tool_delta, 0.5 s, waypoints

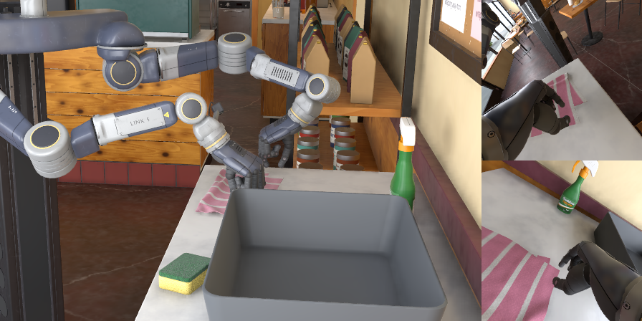R 22 538 1500, 4 99 14, 97 -1 -26, 13, tips 15 27 125, 16 66 126, 6 44 75, -10 40 66, -21 39 59. L 94 538 1759, 1 99 13, 100 0 -4, 10, tips 15 -29 124, 15 -65 126, 6 -43 74, -10 -40 66, -22 -39 59. Camera 585, 0 29 96, 100 -2 0

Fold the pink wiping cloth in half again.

R500500509500499500501t500500500i499501500m500500500r500500500l500500500 L499503509503500483499t500501500i500500500m500500499r500500500l500500499
